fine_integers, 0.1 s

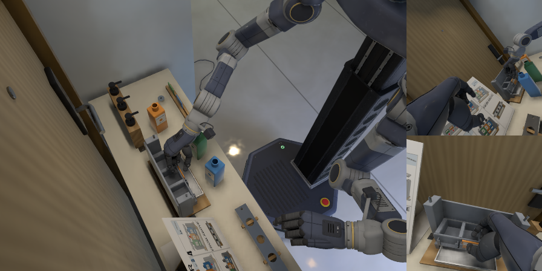R 574 -68 95, 14 41 -90, 98 -20 6, 7, tips 16 31 124, 16 63 125, 7 44 72, -10 41 62, -22 40 57. L 438 265 254, 44 -37 -82, -63 53 -57, 26, tips 15 -19 124, 15 -75 125, 6 -43 74, -10 -41 66, -21 -39 60. Base. Camera 707 345 1058, -23 -44 -87, -87 49 -1
57375,-6802,9544,-21961,-18202,-5619,719,1552,3104,12406,1595,6275,12493,652,4371,7176,-1003,4097,6248,-2182,3993,5666,43837,26459,25433,-11734,25145,-7935,2578,1515,-1857,12437,1490,-7527,12543,617,-4343,7443,-967,-4057,6617,-2123,-3921,5988,0,0,0

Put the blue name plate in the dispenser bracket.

57378,-6804,9544,-21961,-18200,-5617,706,1539,3107,12408,1581,6269,12488,652,4358,7373,-999,4121,6541,-2168,3963,5841,43840,26464,25429,-11734,25146,-7929,2593,1518,-1839,12438,1444,-7569,12522,612,-4348,7483,-970,-4069,6613,-2097,-3917,6024,6,-3,1
